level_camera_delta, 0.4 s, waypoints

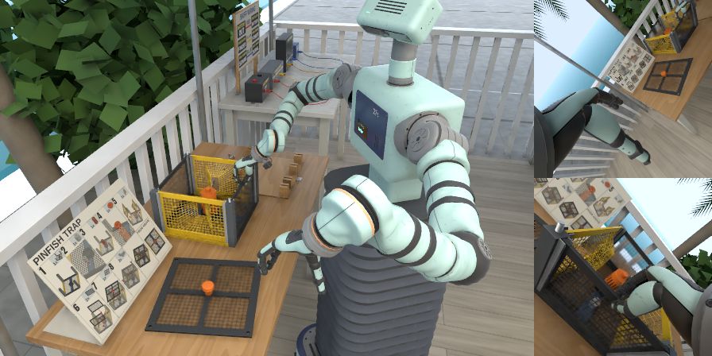R -100 802 1306, -9 100 2, -97 -9 21, 2, tips 14 31 104, 20 46 106, 7 45 106. L 35 503 522, 0 100 0, 85 0 -52, 81, tips 13 10 103, 18 -89 104, 3 -90 105. Base. Camera 972, -1 52 86, 100 2 0

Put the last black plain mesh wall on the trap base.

R500492500500500500508t500495500i500505500m499506500 L500500500 B500500500
